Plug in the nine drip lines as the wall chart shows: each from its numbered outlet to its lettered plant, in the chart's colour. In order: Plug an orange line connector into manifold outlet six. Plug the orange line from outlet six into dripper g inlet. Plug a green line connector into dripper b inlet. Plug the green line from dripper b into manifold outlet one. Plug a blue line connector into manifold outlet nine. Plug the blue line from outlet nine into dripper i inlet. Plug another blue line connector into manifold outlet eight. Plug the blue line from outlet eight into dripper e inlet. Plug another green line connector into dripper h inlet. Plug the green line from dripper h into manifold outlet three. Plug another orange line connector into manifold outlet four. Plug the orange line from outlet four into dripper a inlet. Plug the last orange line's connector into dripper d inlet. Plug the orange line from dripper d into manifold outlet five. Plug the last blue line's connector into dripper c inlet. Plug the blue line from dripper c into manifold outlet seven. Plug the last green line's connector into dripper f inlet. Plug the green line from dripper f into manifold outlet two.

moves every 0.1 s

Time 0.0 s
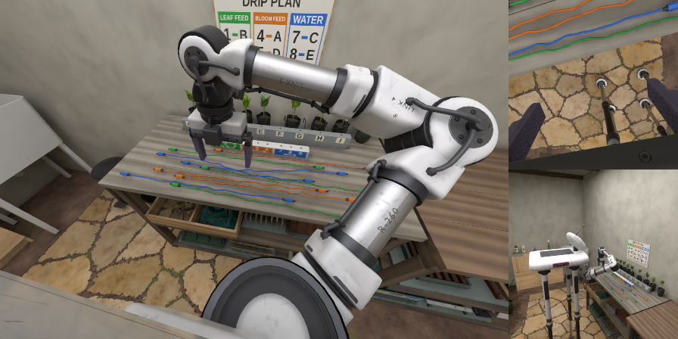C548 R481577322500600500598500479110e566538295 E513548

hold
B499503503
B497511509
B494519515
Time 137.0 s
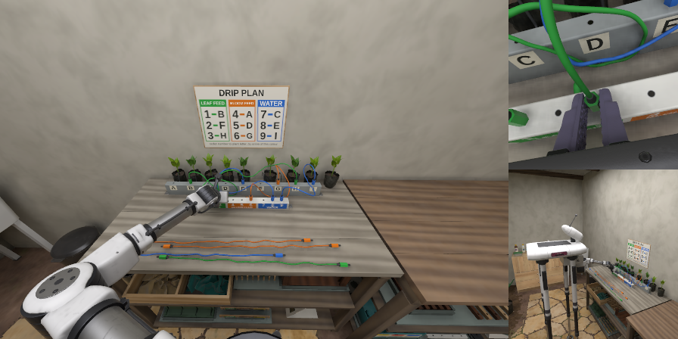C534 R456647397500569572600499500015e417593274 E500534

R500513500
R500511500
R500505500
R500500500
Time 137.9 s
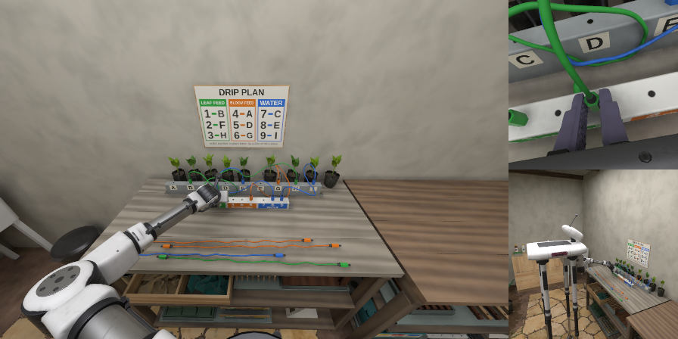C534 R456647396500571571600500500014e418592274 E500534

hold
hold
hold
hold
R500494496
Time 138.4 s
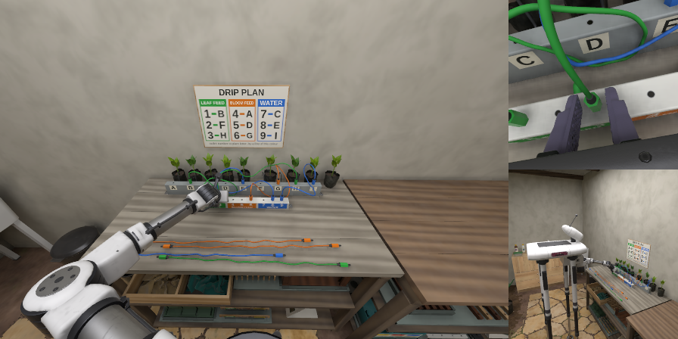C534 R456647396500571571600499500026e418592274 E500534

R500484488
R499471479e492481482
R499460471e489472475
R503455464496496496500
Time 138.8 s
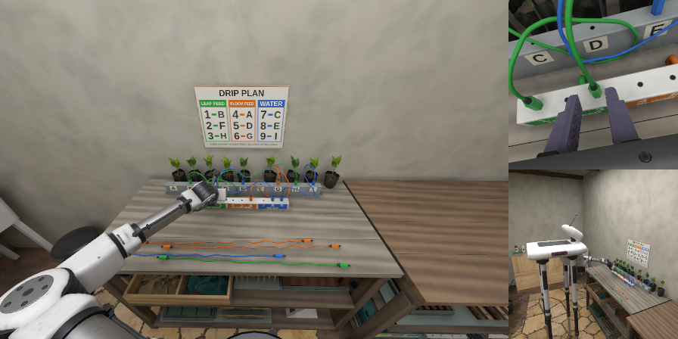C534 R456636388500570571600499501026e415585267 E500534

R509456459489489489500e496465481
R521467460483484484500e501469495
R536483465481482482500e506479511
R546497472480481481500e508489522
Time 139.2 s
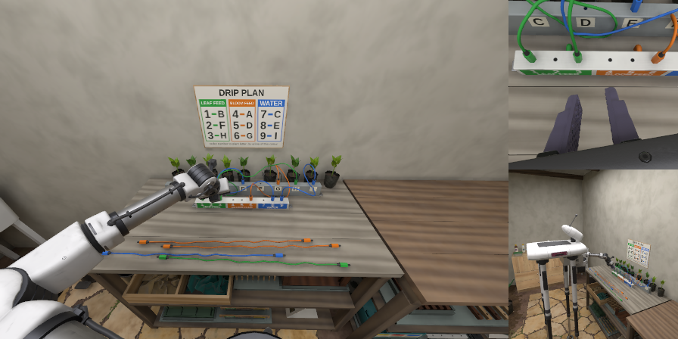C534 R465621372503583556595481523026e414572264 E500534

R549506477480481481500e510496528
R548510480480481481500e509503527
R547512481480481481500e510508527
R547511483481481481500e509511524
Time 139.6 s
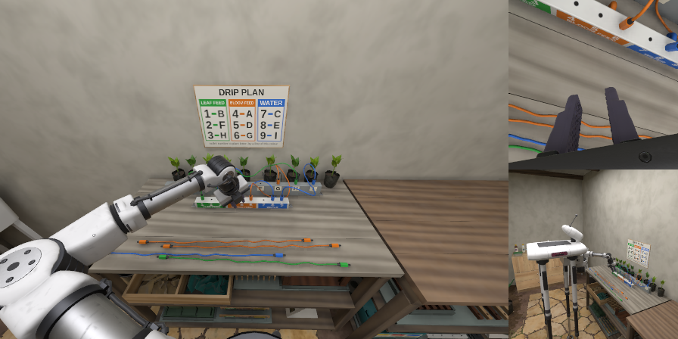C534 R486624363516593533576467556026e418573275 E500534

R547511483481481481500e509513522
R547510483481481481500
R548510483481481481500
R548509484481481481500
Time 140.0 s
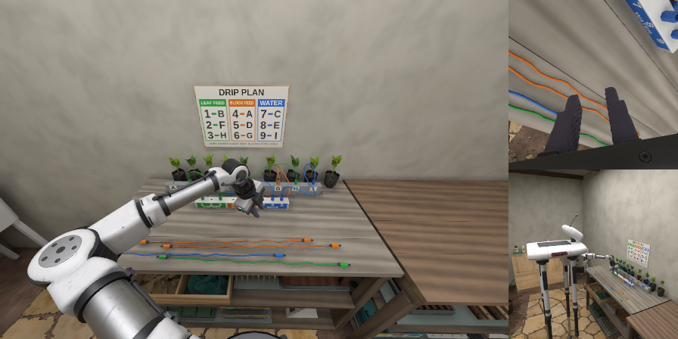C534 R507629356537592514546469583026e422580284 E500534

R549509484481481481500e507522513
R551510483481481481500
R554513483481481481500
R549518485483483482500
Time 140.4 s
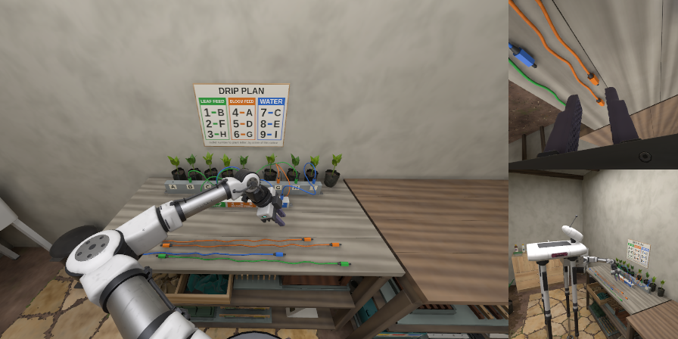C534 R529632349559581503513487598026e426590290 E500534

R538527488486486485500
R524529493491490490500e505527498
R510526497496495495500
R502518499
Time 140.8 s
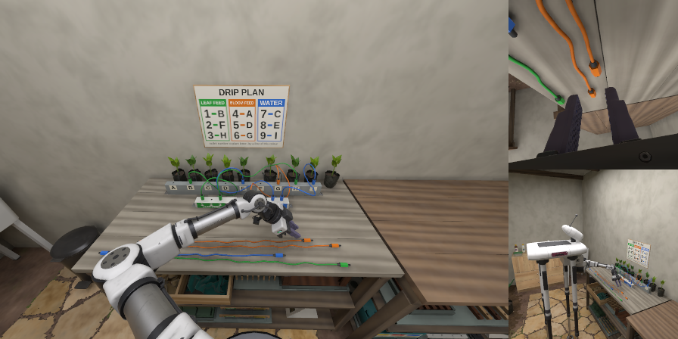C534 R540645346571571502497500600026e428603290 E500534

hold
hold
hold
hold
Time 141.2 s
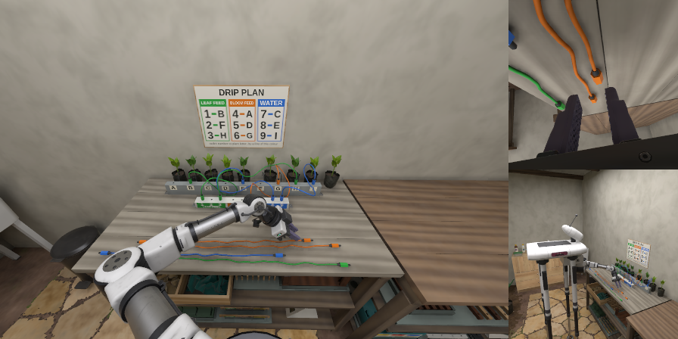C534 R540647346571570502496500600026e428604289 E500534

R508503502
R517507503
R524512504
R525515504500499500500
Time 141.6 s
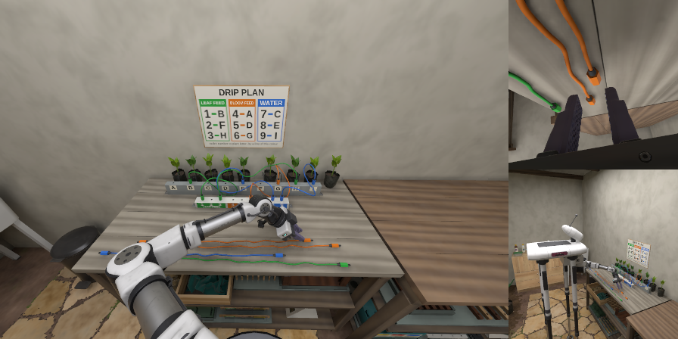C534 R547650347571570502497500600026e432606294 E500534

R519518502e512503513
R511519501e508505507
R505515501
R502510500
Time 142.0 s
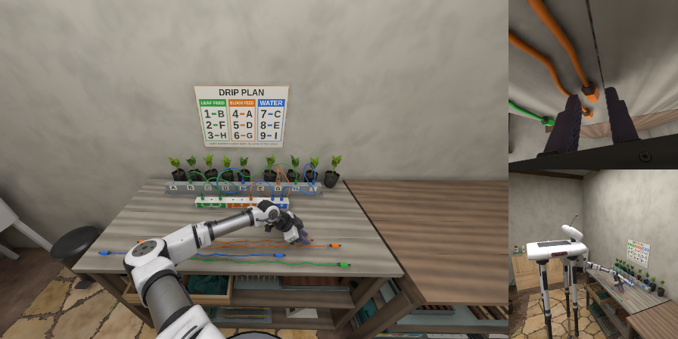C534 R552657348571571503496500600026e436608298 E500534

R500505500
hold
hold
R500499500500500500473
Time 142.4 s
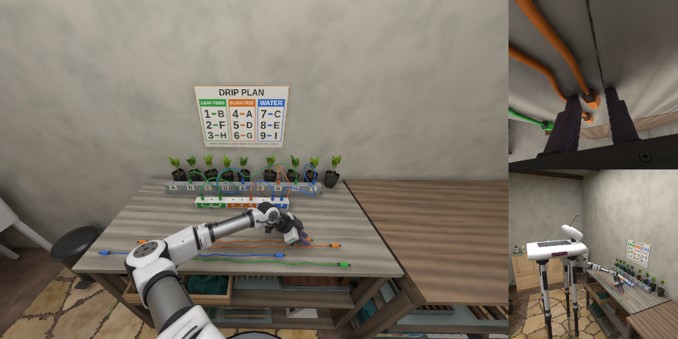C534 R552658348571571503496500600026e436609297 E500534

hold
R500500500
hold
hold
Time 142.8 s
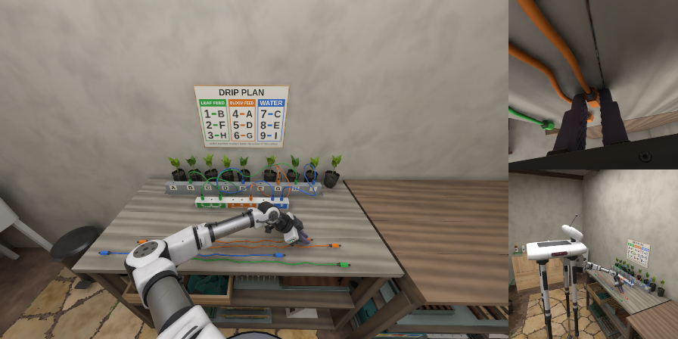C534 R552658348571570503496500600015e436609297 E500534

hold
R500500500
R499496500
R497491500
R496486500
R496483500
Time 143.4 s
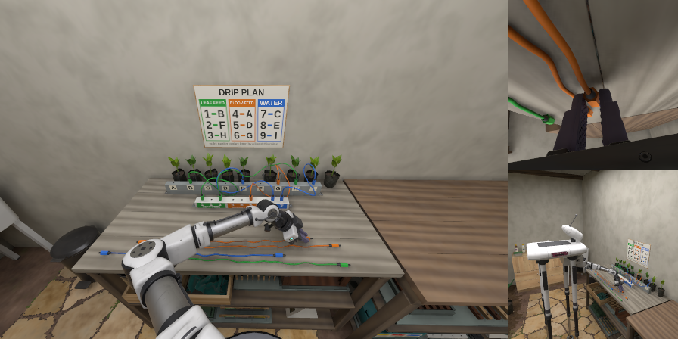C534 R551655348571571503496500600015e435608297 E500534

R496484500
R497487500
hold
R500498500
